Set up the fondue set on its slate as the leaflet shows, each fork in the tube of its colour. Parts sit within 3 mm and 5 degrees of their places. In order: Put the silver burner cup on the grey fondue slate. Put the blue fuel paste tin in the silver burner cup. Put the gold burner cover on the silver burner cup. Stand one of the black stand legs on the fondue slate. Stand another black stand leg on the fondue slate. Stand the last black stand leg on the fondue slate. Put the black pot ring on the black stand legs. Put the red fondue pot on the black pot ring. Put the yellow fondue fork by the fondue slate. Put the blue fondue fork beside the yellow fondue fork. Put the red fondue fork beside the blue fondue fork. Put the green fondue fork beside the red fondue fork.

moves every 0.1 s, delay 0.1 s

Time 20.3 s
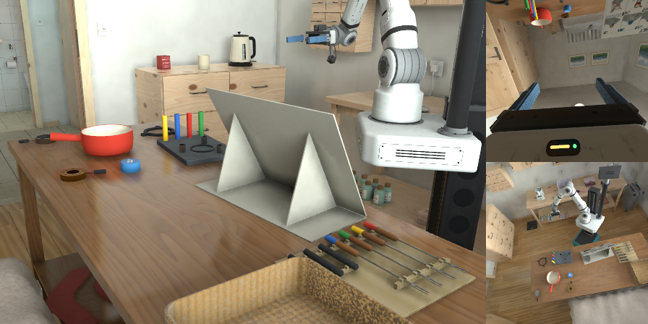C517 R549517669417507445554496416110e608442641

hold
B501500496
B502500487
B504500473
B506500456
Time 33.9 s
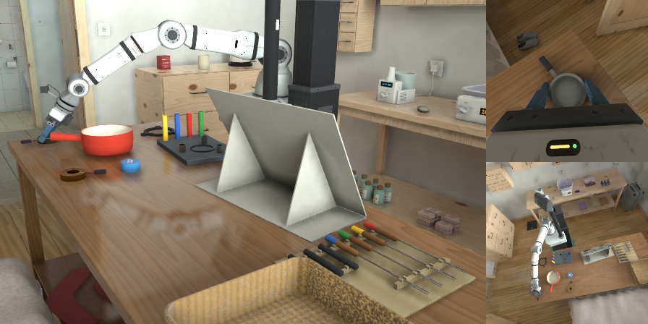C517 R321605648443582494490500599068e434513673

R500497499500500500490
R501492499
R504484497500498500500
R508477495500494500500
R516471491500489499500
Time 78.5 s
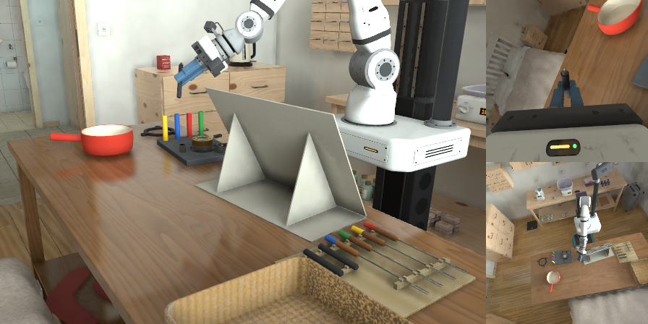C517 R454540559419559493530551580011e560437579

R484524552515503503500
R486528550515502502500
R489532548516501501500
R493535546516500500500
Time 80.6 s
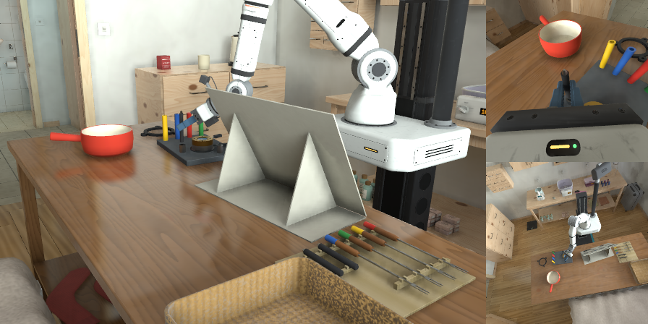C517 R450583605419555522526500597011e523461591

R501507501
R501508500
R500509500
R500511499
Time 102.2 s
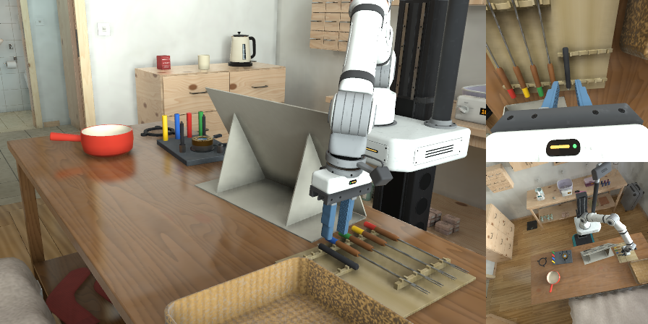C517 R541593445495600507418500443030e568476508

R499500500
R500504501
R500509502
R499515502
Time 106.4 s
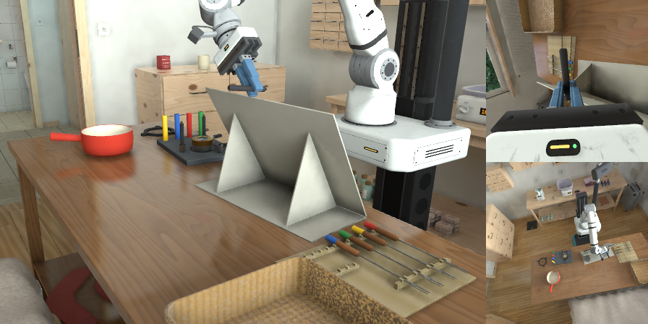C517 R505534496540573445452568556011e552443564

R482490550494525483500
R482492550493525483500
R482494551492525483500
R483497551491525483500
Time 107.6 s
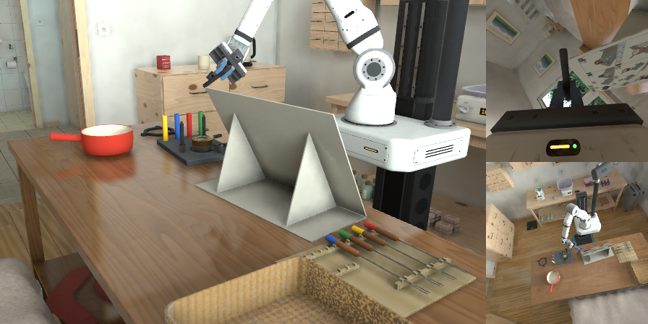C517 R483535565477512403567574494011e541448606

R489522548482525484500
R491525546481524484500
R492529544480523484500
R494534541480523484500
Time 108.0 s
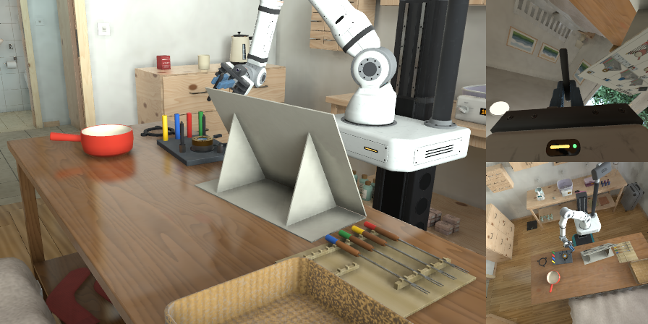C517 R480546586445496417572548450011e534459622

R497538537480523484500
R499542531480521485500
R501545525481519486500
R501542519485515488500
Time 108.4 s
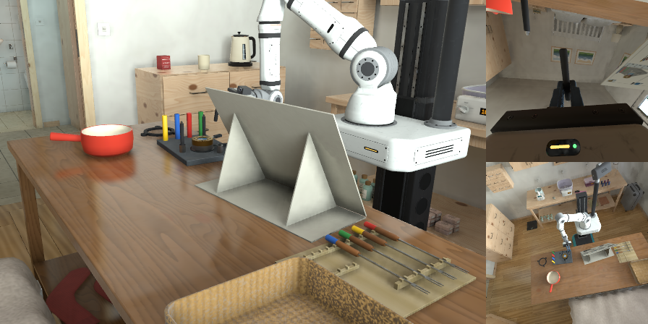C517 R479563600420490441558513419011e524476635

R502536512490511491500
R502526506494506495500
R501515502498503498500
R500506500500501499500
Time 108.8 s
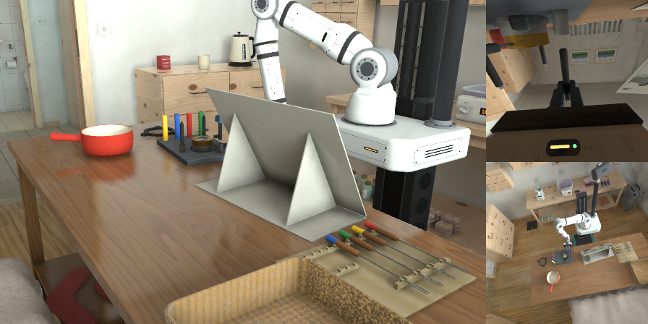C517 R480575604413491451549500413011e520488639

R500502499
hold
hold
hold
R499501499
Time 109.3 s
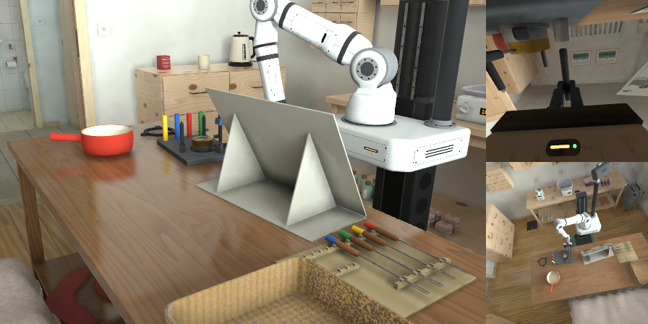C517 R480576604413492451549500413011e519488639

R499503499
R499505499500500501500
R500507500
R500507500
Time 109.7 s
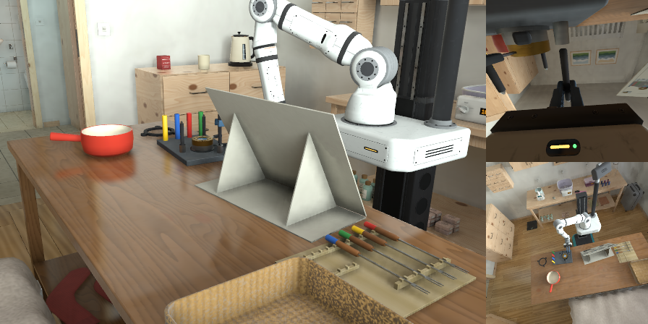C517 R479577603413491451549500413011e518491639

R500505500
R500503500
hold
R500500500
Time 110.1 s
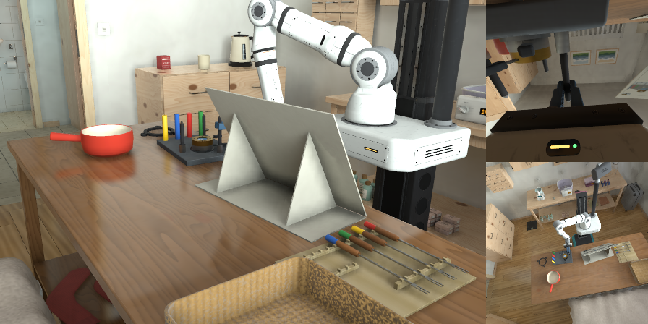C517 R479579603413491451549500413011e517493640

hold
R500501500
R500506500
R500510500
R500511500
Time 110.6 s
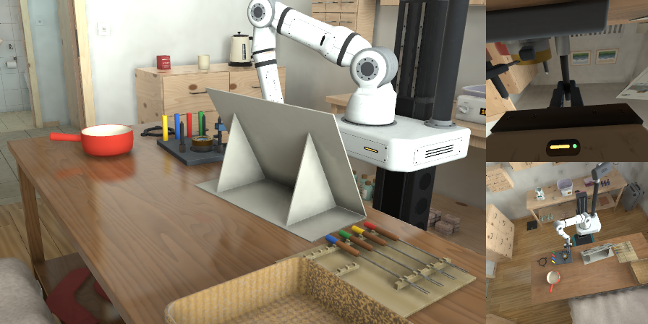C517 R479581603413491451549500413011e517494640

R500510500
hold
R500501500
hold
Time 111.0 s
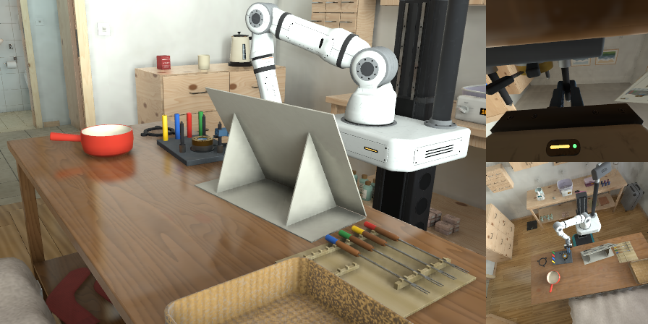C517 R479585603413491451549500413011e516498641

hold
R500500500500500500519
hold
hold
hold
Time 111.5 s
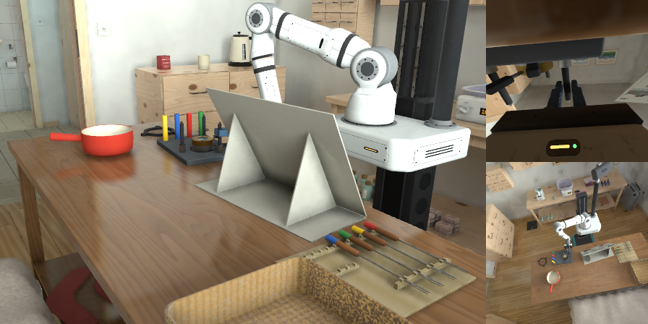C517 R479585603413491451549500413026e516498641

hold
hold
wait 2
R503498501500500500504
R506495504500499500500
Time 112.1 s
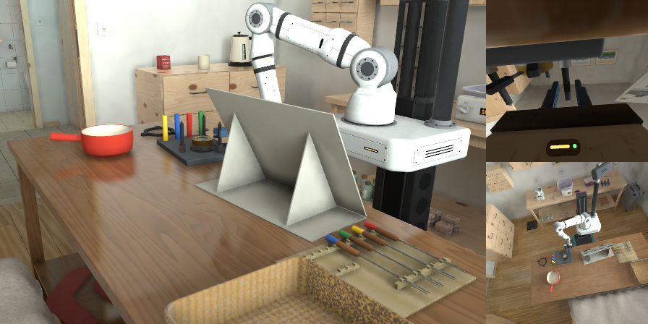C517 R480584603413491451549500413030e516498641

R511490510501498500500
R515486516504495499500
R515484524510490500500
R511484532516486501500
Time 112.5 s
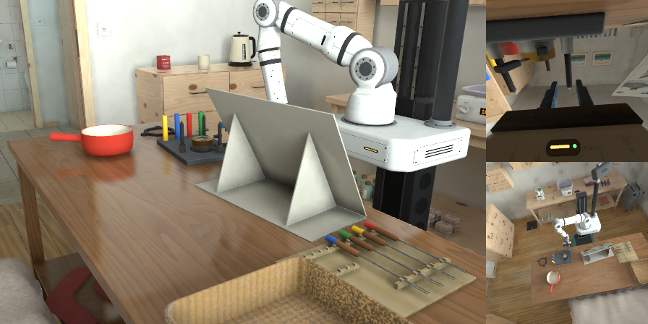C517 R485579610417495444556506417034e526489649

R503486538524483501500
R495488542530481501500
R487491544533482501500
R481494545534483500500
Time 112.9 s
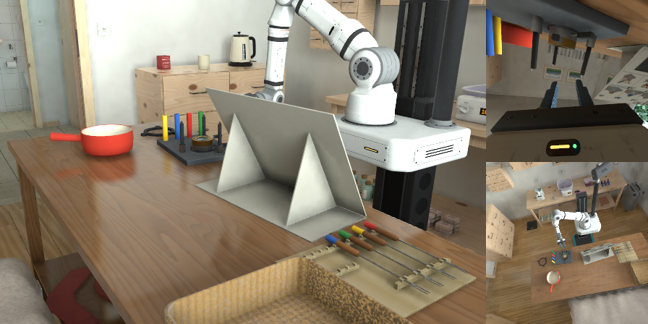C517 R485574625432517428572533439034e538476651

R476496545534484500500
R473497546534486500500
R471499546534487499500
R469501547534488499500
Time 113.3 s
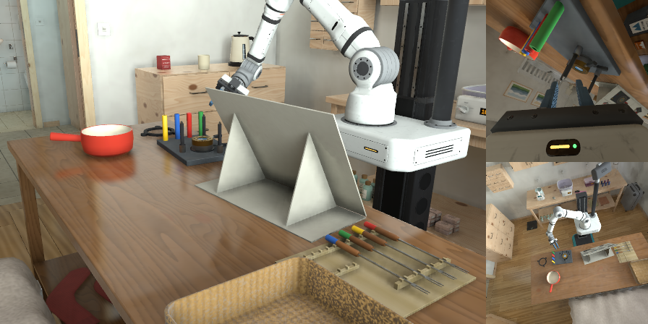C517 R474573648451558435583554486034e541466644

R466503547534489499500
R464505547534489499500
R463507545534489500500
R462510544534489500500
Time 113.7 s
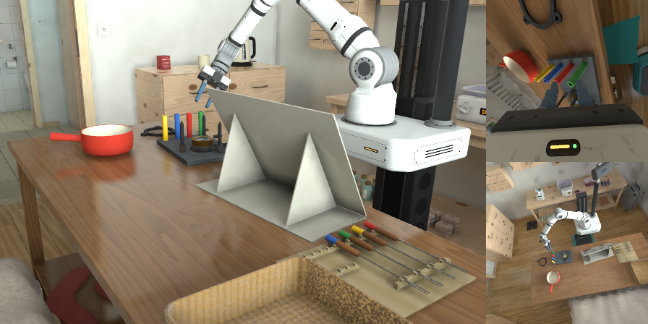C517 R459575669461585464582549528034e536468640

R461514542534488500500
R459517540534488501500
R459522536534487502500
R460525531533485502500
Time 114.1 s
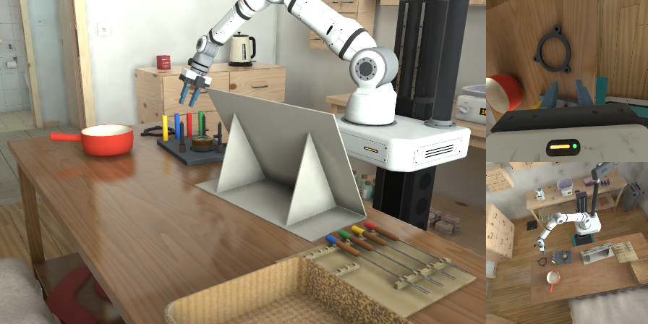C517 R442582687463593503573527563034e526477638

R463527524529485502500
R469526517524486503500
R479521510517489502500
R488515503510493501500
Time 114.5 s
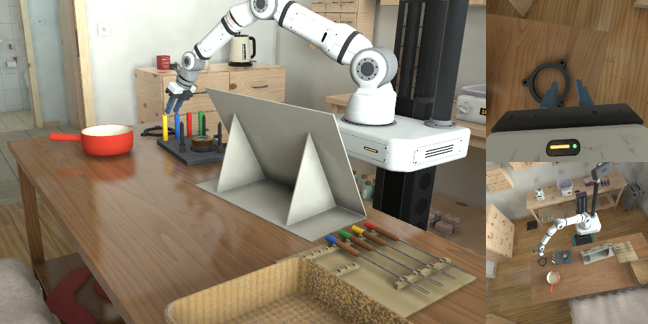C517 R429590696458587526559505581034e519487638

R495509500505497501500
hold
hold
hold
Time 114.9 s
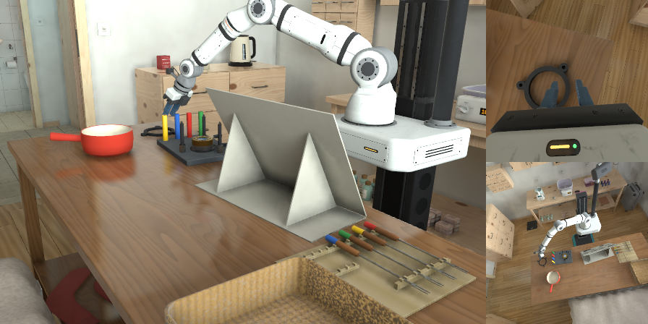C517 R427593696456585530555500583034e517491637

R500504500
R499509501
R499516501
R498521501
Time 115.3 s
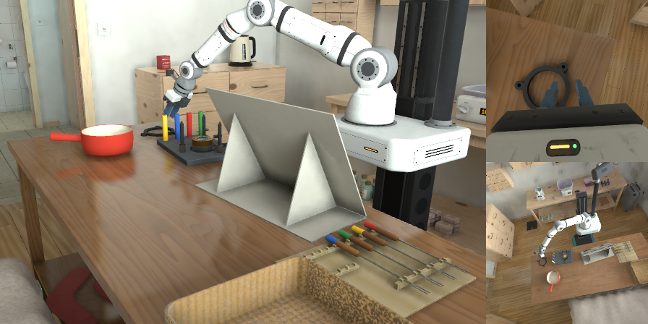C517 R426597697456585530555500583034e516493638

R498522501
R498519501
R499514501
R499510501
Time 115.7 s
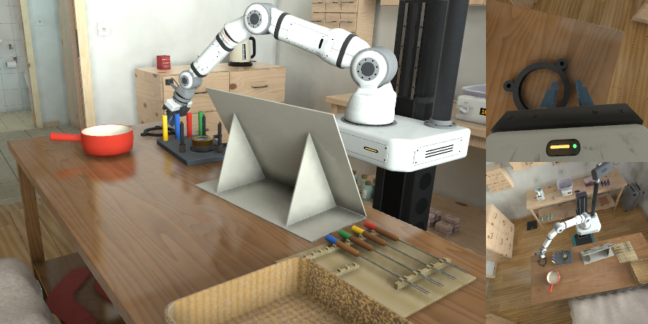C517 R425605697456585529555500583034e514498639

hold
R500502500
hold
hold
R500502500499499500466
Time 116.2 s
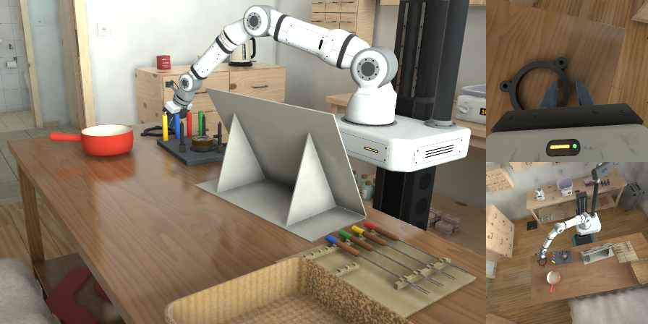C517 R425606697456585530555500583034e514500639

hold
R500502500500500500500
hold
hold
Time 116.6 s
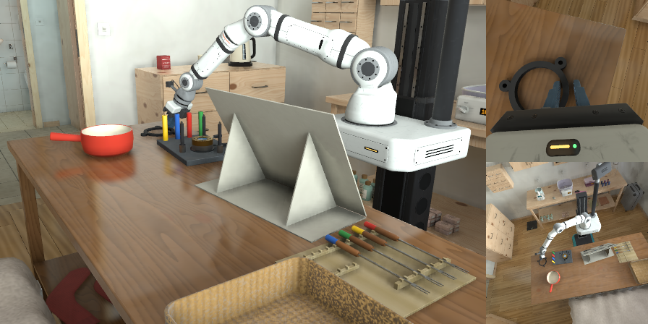C517 R426606698456585529555500584017e514500639

hold
hold
hold
R499500500
R500497500
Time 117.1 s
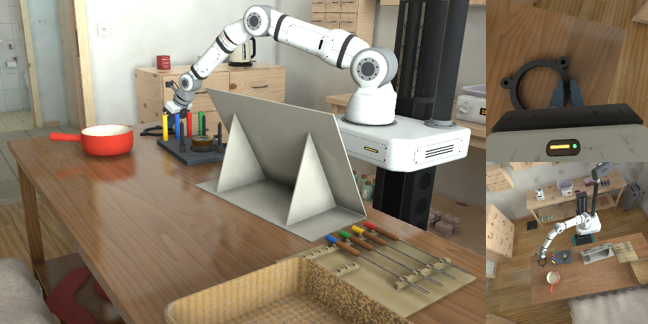C517 R425606697456585530555499584012e514500639

R501490499499501500500
R502480498
R505469496500502501500
R511463491499503501500
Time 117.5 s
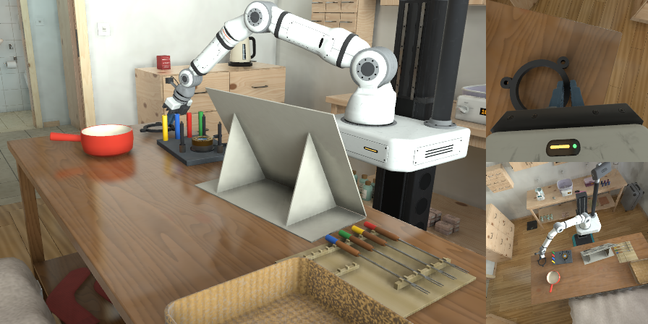C517 R427599696457585530556499583012e515494638

R516459485499504501500
R520458479499504500500
R523461474499505500500
R525464469499505501500
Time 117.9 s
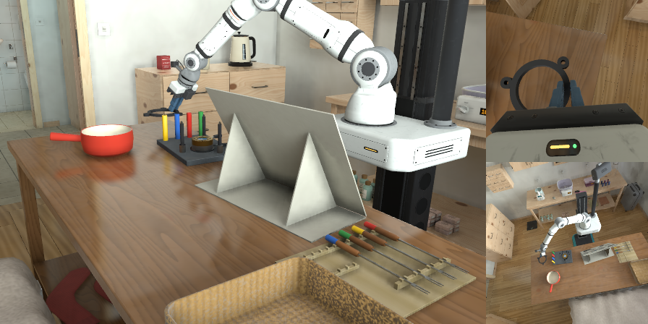C517 R433584690458585532560500580012e520480633

R527469466499505501500
R527473462499504500500
R527478460499504500500
R528481458499504500500
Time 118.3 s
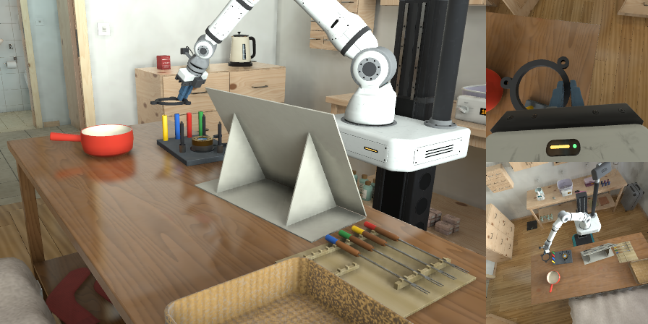C517 R446570672460585535566501575012e532459620

R529485456499504500500
R529488455500503500500
R528492454500503500500
R528494454499503500500
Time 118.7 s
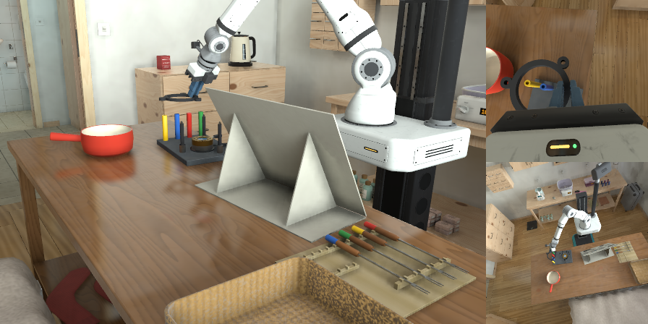C517 R458565654462584537570500571012e541448608

R528496454499503500500
R528498453500503500500
R527502455500504500500
R524505459499504500500
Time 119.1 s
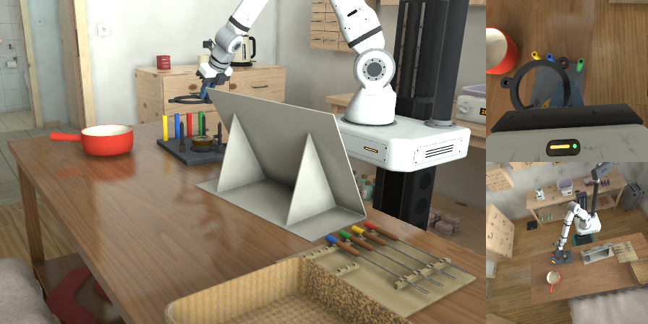C517 R468564636463584539573500569012e547443600

R519508467499503500500
R513510477
R508510487500501500500
R504508495
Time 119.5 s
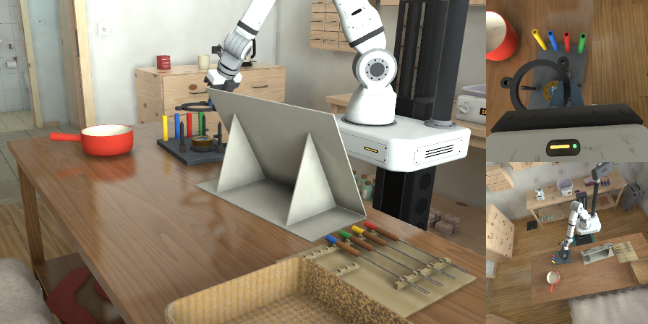C517 R475568624465584541576500566012e549442593

R501505498
R500502500499500501500
hold
R500498500
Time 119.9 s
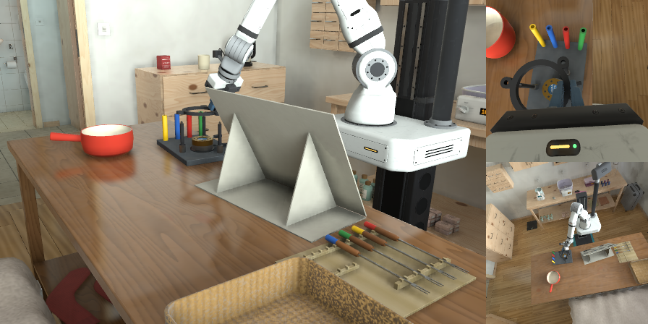C517 R475570623465584540576500565012e547442593

hold
R500500500
R500503501500498500500
R500506502500497500500
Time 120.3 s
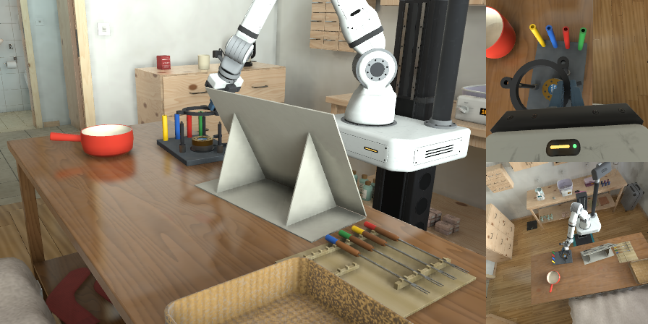C517 R475570623464584540575500566012e547443594

R501507503501496500500
R501507502
R501507501500498500500
R500507500
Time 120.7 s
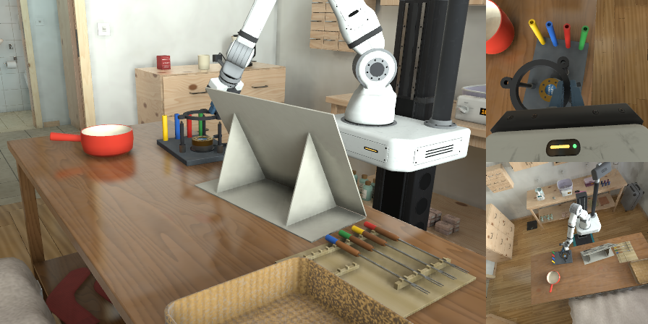C517 R475574624463584539572499569012e544444595

R500506500
R500506500
R501505500
R501503500
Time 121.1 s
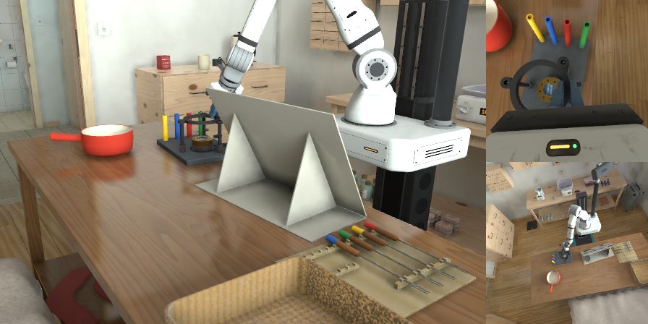C517 R475577624463584539572499570012e542446595

hold
R500501500
hold
hold
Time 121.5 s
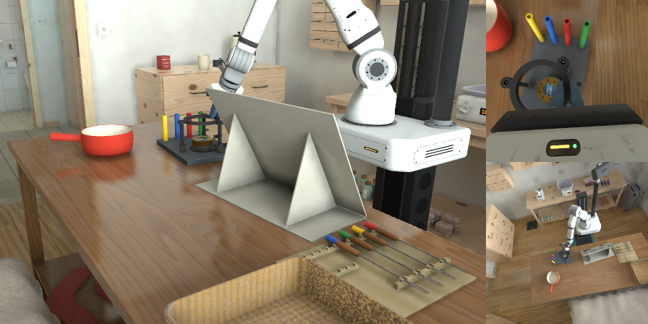C517 R476577624463584539572499570012e541446595

R500502500500500500518
hold
hold
hold
hold
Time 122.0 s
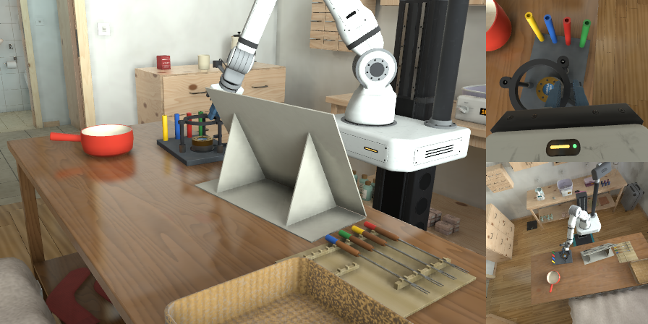C517 R475578624463584539572499570027e541446595

hold
hold
hold
R500496500500500500510
R499492500
